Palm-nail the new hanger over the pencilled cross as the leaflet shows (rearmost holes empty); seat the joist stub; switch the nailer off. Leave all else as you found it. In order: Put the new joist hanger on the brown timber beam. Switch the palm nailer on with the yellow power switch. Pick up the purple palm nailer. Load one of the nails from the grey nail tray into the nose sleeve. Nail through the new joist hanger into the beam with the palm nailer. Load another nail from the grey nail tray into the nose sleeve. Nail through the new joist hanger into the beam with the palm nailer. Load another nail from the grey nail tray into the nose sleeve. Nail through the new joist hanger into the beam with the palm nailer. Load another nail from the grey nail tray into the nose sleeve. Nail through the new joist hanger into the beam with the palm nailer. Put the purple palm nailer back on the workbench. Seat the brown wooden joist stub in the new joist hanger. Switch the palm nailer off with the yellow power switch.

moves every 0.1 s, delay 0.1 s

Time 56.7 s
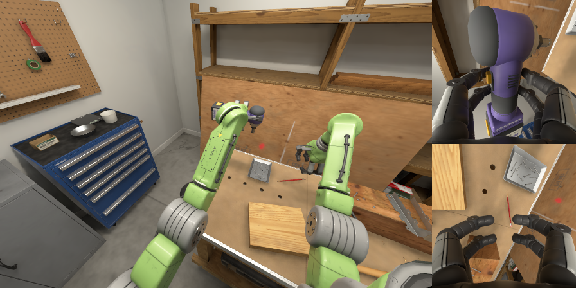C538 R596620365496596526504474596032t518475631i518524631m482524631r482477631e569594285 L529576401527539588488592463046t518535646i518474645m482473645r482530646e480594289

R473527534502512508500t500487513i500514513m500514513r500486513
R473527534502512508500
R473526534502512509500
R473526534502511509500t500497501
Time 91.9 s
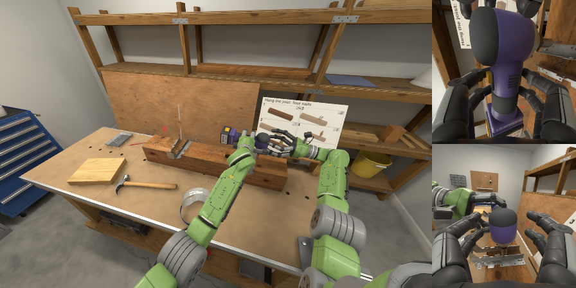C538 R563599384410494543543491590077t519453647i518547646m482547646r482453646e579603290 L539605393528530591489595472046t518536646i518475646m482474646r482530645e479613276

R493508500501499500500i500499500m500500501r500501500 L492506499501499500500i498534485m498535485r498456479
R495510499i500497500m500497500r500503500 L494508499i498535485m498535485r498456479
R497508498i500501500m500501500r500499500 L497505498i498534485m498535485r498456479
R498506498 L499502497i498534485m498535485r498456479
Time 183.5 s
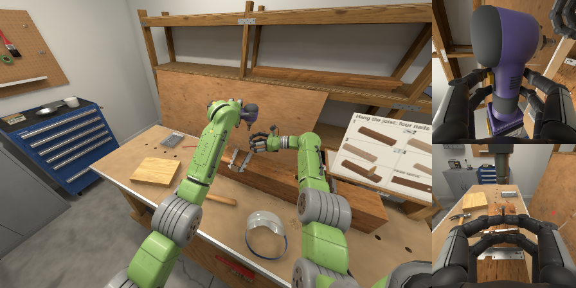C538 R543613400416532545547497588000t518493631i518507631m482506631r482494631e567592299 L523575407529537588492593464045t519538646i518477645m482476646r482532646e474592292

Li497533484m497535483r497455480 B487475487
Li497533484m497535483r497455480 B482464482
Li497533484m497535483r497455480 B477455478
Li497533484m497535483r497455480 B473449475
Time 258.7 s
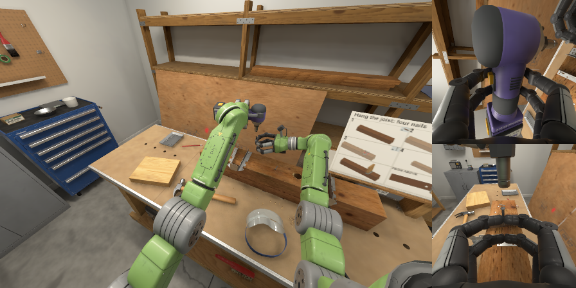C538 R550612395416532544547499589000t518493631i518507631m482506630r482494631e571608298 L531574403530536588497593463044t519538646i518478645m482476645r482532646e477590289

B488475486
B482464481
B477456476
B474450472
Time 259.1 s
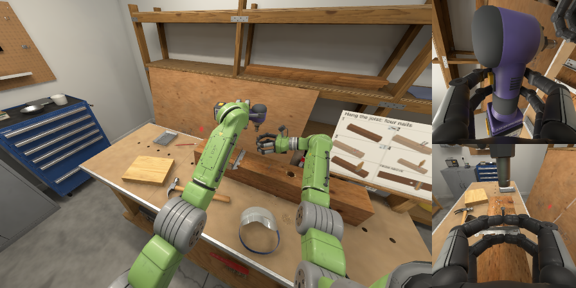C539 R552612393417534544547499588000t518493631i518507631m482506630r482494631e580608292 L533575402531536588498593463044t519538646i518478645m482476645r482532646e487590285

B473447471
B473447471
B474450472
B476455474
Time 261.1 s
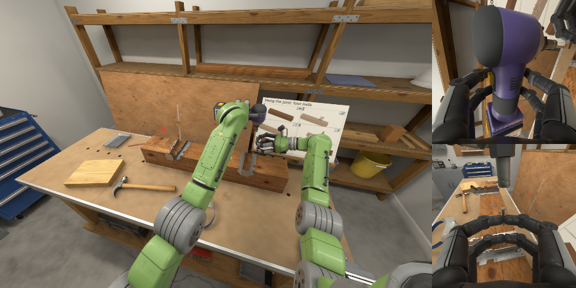C538 R551612394416533544547499589000t518493631i518507631m482506630r482494631e573608296 L532575403530536588497593463044t519538646i518478645m482476645r482532646e480590287

R497495500e499494504 L501495495
R497496499e500498503
R497494499e500497504
R497494498i500497499e500498503
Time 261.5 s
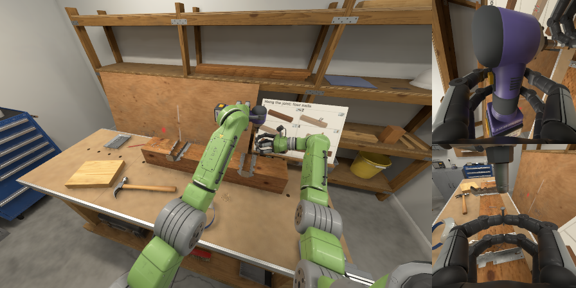C538 R550612395416533544546499589000t518492631i518507631m482506630r482494630e572608297 L532576402530536588497593463044t519538646i518478645m482476645r482532646e479591287

R497495497m500498499r500502499
R498496497
R499496497
hold
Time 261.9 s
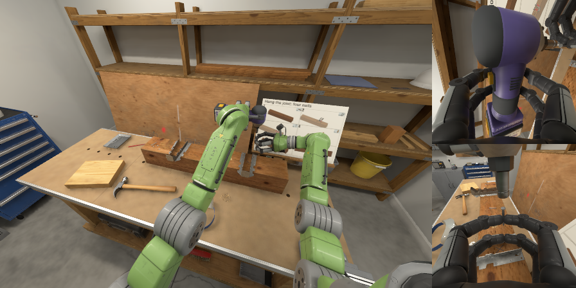C538 R549611395416533544546499589000t518493631i518507631m482506630r482494630e572607297 L532576402530536588497593463044t519538646i518478645m482476645r482532646e479591287

Li501531487m501535483r501455480
Rt500501499i500498499 Li501531487m501535483r501455480
Rr500502499 Li501531486m501535483r501455480
Li501532486m501535483r501455480
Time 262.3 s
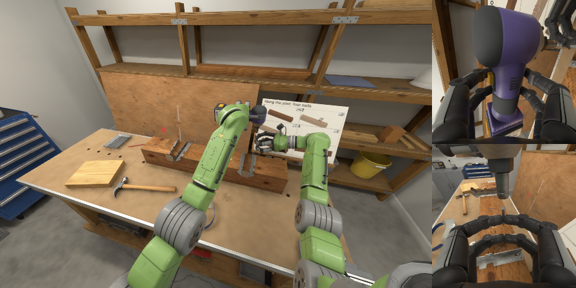C538 R549611395416533544546499589000t518493631i518507631m482506630r482494631e572607297 L532576402530536588497593463044t519538646i518478645m482476645r482532646e479591287

Li501532486m501535483r501455480
Li501531486m501535483r501455480
Li501531486m501535483r501455480
R500498497 Li501531486m501535483r501455480
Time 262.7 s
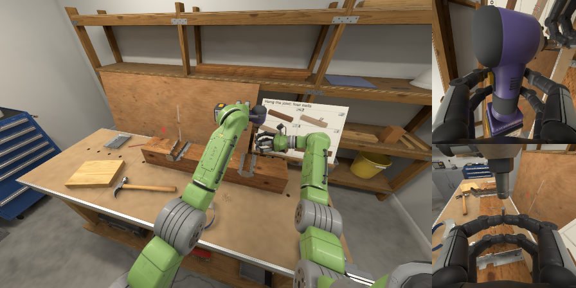C538 R549611395416533544546499589000t518492631i518507631m482506630r482494631e572607297 L532576402530536588497593463044t519538646i518478645m482476645r482532646e479591287

Li501532486m501535483r501455480
Li501532486m501535483r501455480
Li501531486m501535483r501455480
Li501531486m501535483r501455480
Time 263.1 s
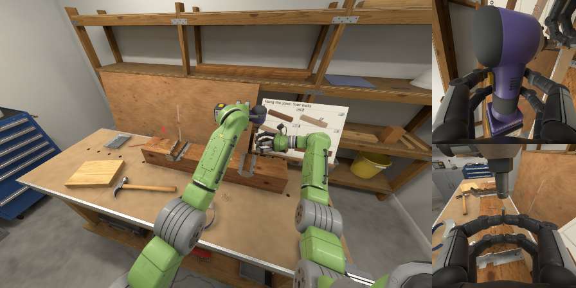C538 R550610395416533544546499589000t518492631i518507631m482506630r482494631e572607297 L532576402530536588497593463044t519538646i518478645m482476645r482532646e479591287

R498497497 Li501532486m501535483r501455480
R498494497 Li501532486m501535483r501455480
R498492497 Li502532486m501535483r501455480
R498492498 Li502531486m501535483r501455480
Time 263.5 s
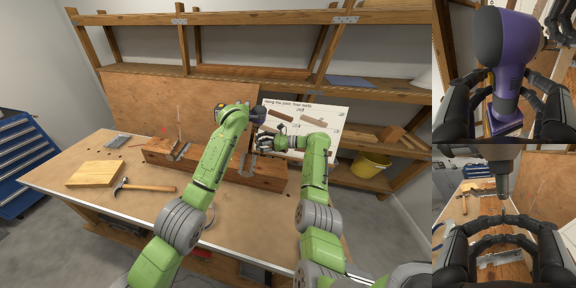C538 R550610395416533544546499589000t518492631i518507631m482506630r482494631e572607297 L532576402530536588497593463044t519538646i518478645m482476645r482532646e479591287

R498492498 Li502531486m501535483r501455480
R498492497 Li502532486m502535483r501455480
Li502532486m502535483r501455480
R499497497 Li502532486m502535483r502455480
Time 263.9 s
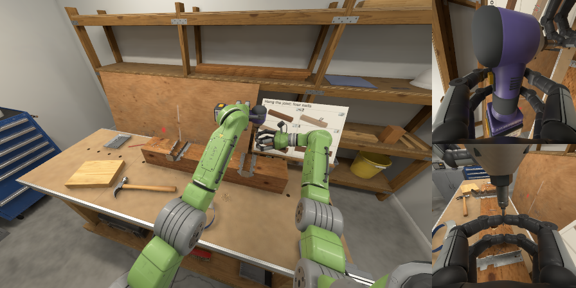C538 R549607395416533544546499589000t518492631i518507631m482506630r482494631e573606298 L532576402530536588497593463044t519538646i518478645m482476645r482532646e479591287

Li502531486m502535483r502455480
Li502531486m502535483r502455480
Li502532486m502535483r502455480
Li502532486m502535483r502455480
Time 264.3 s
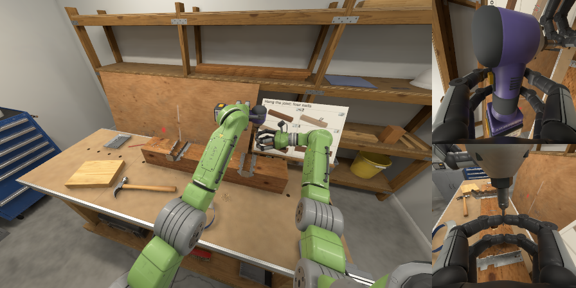C538 R549607395416533544546499589000t518492631i518507631m482506630r482494631e573606298 L532576402530536588497593463044t519538646i518478645m482476645r482532646e479591287

Li502532486m502535483r502455480
R498497498 Li502532486m502535483r502455480
R498496498 Li502532486m502535483r502455480
Li502532486m502535483r502455480
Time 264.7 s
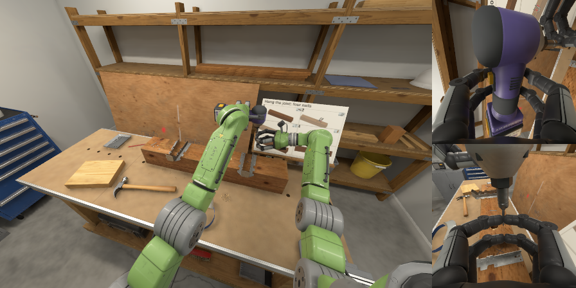C538 R549607395416533544546499589000t518492631i518507631m482506630r482494631e573605298 L532576402530536588497593463044t519538646i518478645m482476645r482532646e479591287

Li502532486m502535483r502455480
Lt499470492i502532486m502535483r502455480
Li502532486m502535483r502455480
Li502531486m502535483r502455480
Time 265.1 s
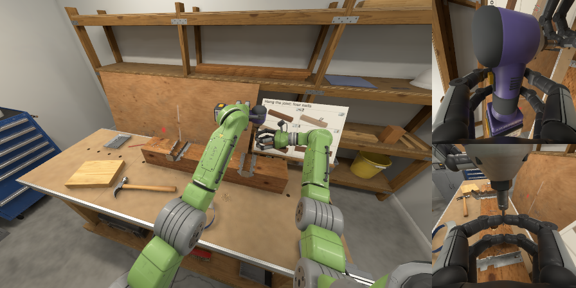C538 R549606395416533544546499589000t518492631i518507631m482506630r482494631e573605298 L532576402530536588497593463044t518538646i518478645m482476645r482532646e479591287

Li502531486m502535483r502455480
Li502531486m502535483r502455480
R499497497 Li502531486m502535483r502455480
Li502531486m502535483r502455480
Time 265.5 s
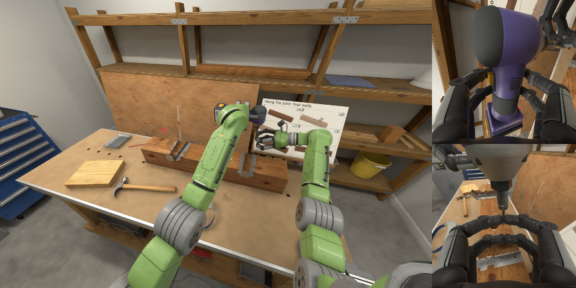C538 R549606395416533544546499589000t518492631i518507631m482506630r482494631e573605298 L532576402530536588497593463045t518538646i518478645m482476645r482532646e479591287

Li502531486m502535483r502455480
Li502531486m502535483r502455480
Li502531486m502535483r502455480
Li502531486m502535483r502455480
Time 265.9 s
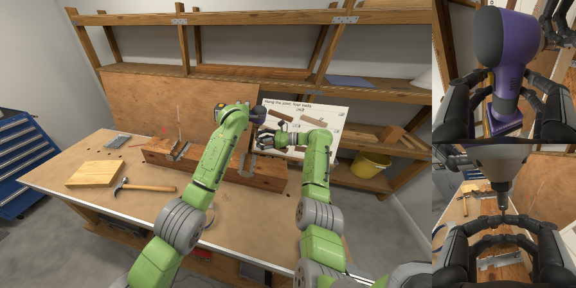C538 R549606395416533544546499589000t518492631i518507631m482506630r482494631e573605298 L532576402530536588497593463045t518538646i518478645m482476645r482532646e479591287

Li502531486m502535483r501455480
Li502531486m501535483r501455480
Li502531486m501535483r501455480
Li501531486m501535483r501455480
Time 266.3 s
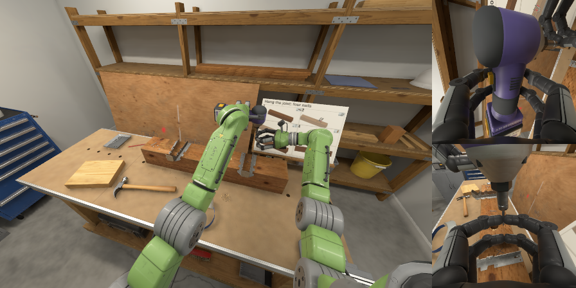C538 R549606395416533544546499589000t518492631i518507631m482506630r482494631e573605298 L532576402530536588497593463045t518538646i518478645m482476645r482532646e479591287

Li501531486m501535483r501455480
Li501531486m501535483r501455480
Li501531486m501535483r501455480
Li501531486m501535483r501455480
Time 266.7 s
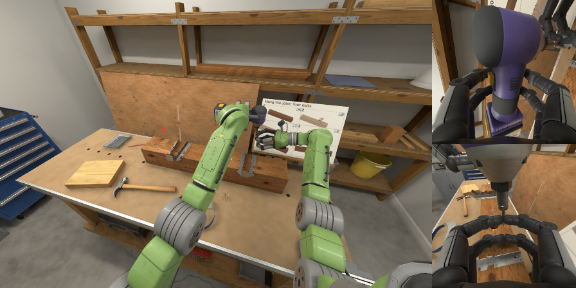C538 R549606395416533544546499589000t518492631i518507631m482506630r482494631e573605298 L532576402530536588497593463045t518538646i518478645m482476645r482532646e479591287

Li501531486m501535483r501455480
Li501531486m501535483r501455480
Li501531486m501535483r501455480
Li501531486m501535483r501455480
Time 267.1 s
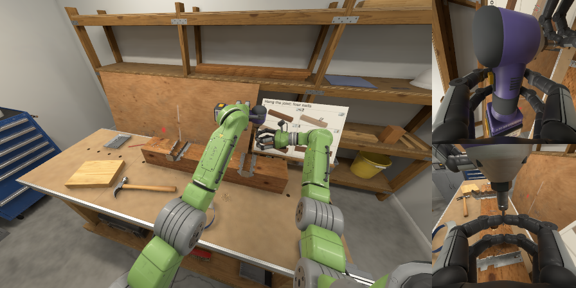C538 R549606395416533544546499589000t518492631i518507631m482506630r482494631e573605298 L532576402530536588497593463045t518538646i518478645m482476645r482532646e479591287

R498498498 Li501531486m501535483r501455480
hold
hold
R498497497
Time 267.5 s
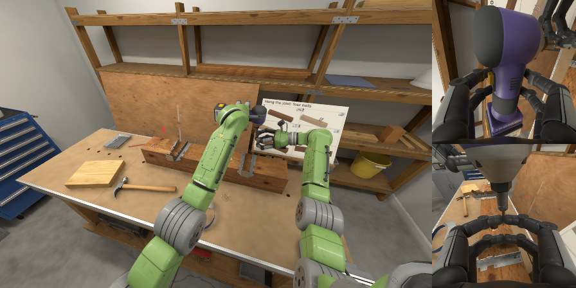C538 R549606396416533544546499589000t518492631i518507631m482506630r482494631e573605298 L532576402530536588497593463045t518538646i518478645m482476645r482532646e479591287

hold
R498497497
R499497497
R499496497
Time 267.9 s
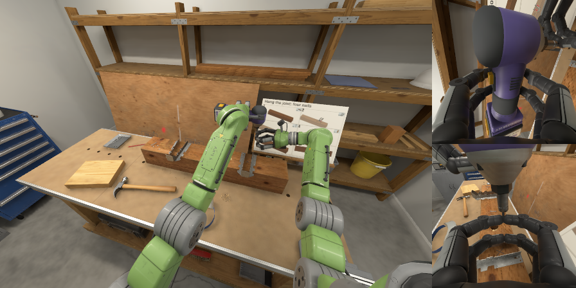C538 R549606396416533544546499589000t518492631i518507631m482506630r482494631e573605298 L532576402530536588497593463045t518538646i518478645m482476645r482532646e479591287

hold
R498496498
hold
hold
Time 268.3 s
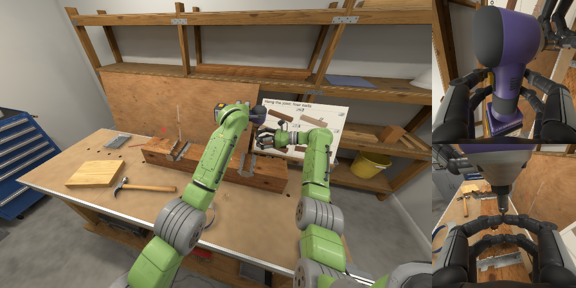C538 R549605396416533544546499589000t518492631i518507631m482506630r482494631e573605298 L532576402530536588497593463045t518538646i518478645m482476645r482532646e479591287

hold
hold
hold
Rt500501500i500499500m500499500r500501500
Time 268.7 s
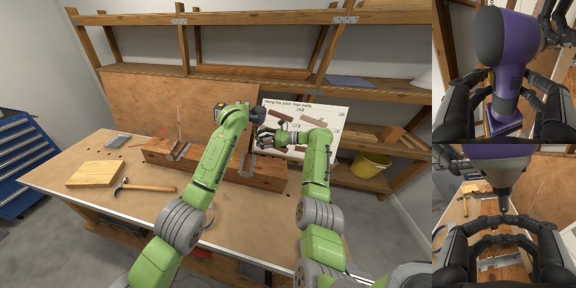C538 R549605396416533544546499589000t518492630i518506631m482506630r482494631e573605298 L532576403530536589497593464045t518538646i518478645m482476645r482532646e479591287

Rt500500501i500499500m500499500r500501500
Rt500499500i500501500m500501500r500499500
Rt500498500i500502500m500502500r500498500
Rt500497500i500503500m500503500r500497500
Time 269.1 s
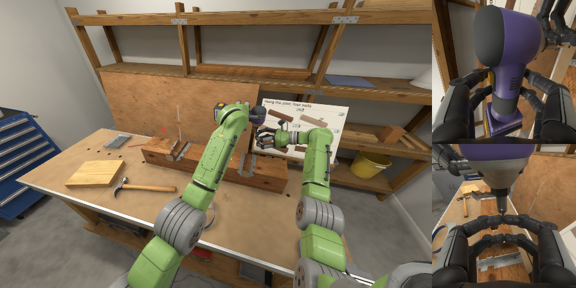C538 R549605396416533544547499589000t518492631i518507631m482507631r482493631e573605298 L532576402530536588496593463045t518538646i518478645m482476645r482532646e479591287

Rt500496500i500503500m500503499r500497499
Rt500495500i500507500m500506500r500493500
Ri500507500
Rm500504500r500496500
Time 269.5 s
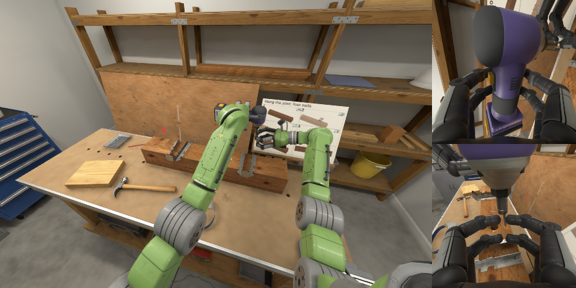C538 R549605396416533544546499589008t518487631i518512631m482511630r482489631e573605298 L532576402530536588497593463045t518538646i518478645m482476645r482532646e479591287

Ri500501500
R499498497
hold
hold
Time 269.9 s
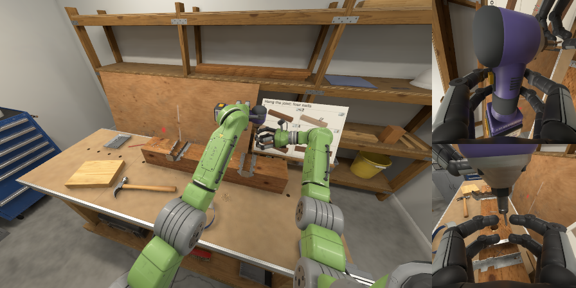C538 R549605396416533544546499589015t518485631i518516631m482515631r482485631e573605298 L532576402530536588497593463045t518538646i518478645m482476645r482532646e479591287

R502498495t500495500i500505500m500505500r500495500
R506499493t500489501i500510500m500511500r500489500
R510499492t500485500i500515500m500516500r500484500
R513499491t500485505i500517507m500518507r500482507
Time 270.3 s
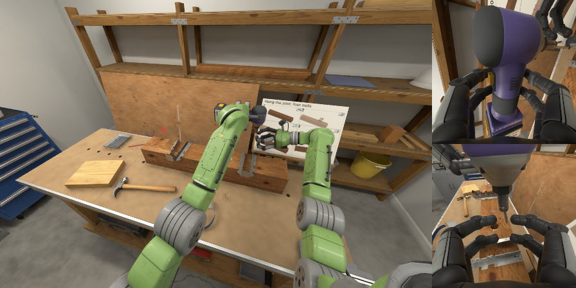C538 R550605395416533544546499589020t518482631i518518631m482517631r482483631e573605298 L532576402530536588497593463045t518538646i518478645m482476645r482532646e479591287

R515499489t500486510i500518514m500518514r500482514
R516498488t500484514i500514513m500514513r500486513 L498496496
R518496488t500487510i500512508m500512508r500488508 L497500496500500501500
R518494487 L495504495
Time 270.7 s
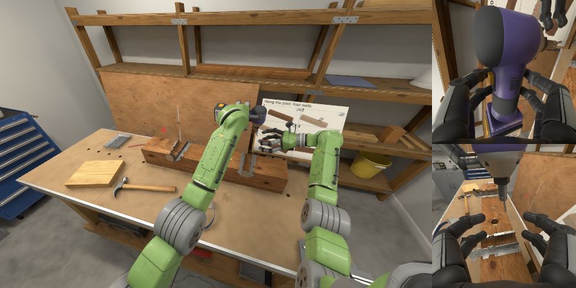C538 R557605391416533544547499588066t518460642i518542643m482542643r482458643e576605296 L532576402530536588497593463045t518538646i518478645m482476645r482532646e479591287

R514494487501500503500 L494509495500500502500
R507494489502500506500 L493510495500499502500
R497496492503499508500t500499499 L493512495500499503500
R490497495504499509500t500499500 L493512495500500503500
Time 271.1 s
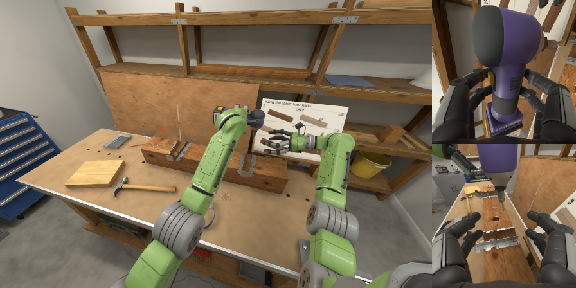C538 R563603387415528545547500588081t518452647i518548646m482549646r482451646e579605294 L530581402529537588495593463045t518538646i518478645m482476645r482532646e478594286

R487497497504500510500 L493513495500500503500
R487497497503500510500 L493512494500499502500
R486497496504499510500 L494512494500499502500
R487498496504499510500 L494512494499500503500
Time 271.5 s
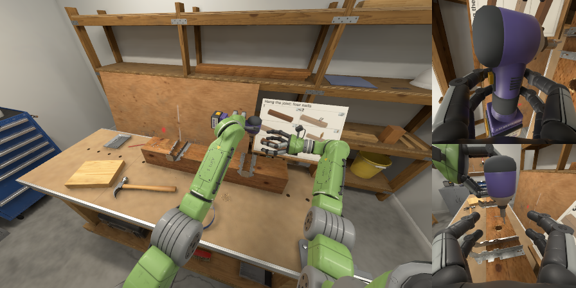C538 R559602387412514545546502589082t518451647i518548646m482549646r482451646e577609292 L528588401527538589492592463045t518538646i518478645m482476645r482532646e477598284

R487498496504500510500 L494512495499500503500
R487497497503500510500 L493512495500500503500
R487498497503500509500 L493513495500500503500
R487497498503500507500 L493513494500499503500
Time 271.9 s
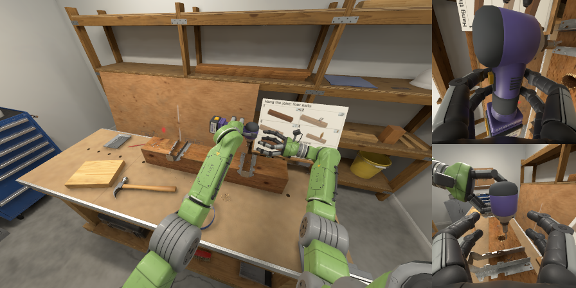C538 R554602386411499545545505589082t518451647i518548646m482549646r482451646e574614290 L526595400525540588488592462045t518538646i518478645m482476645r482532646e476601282

R488497499502500505500 L494512494500499502500
R490497500 L495511494500500502500
R490498501501500501500 L495509495500500502500
R491497501 L495505496
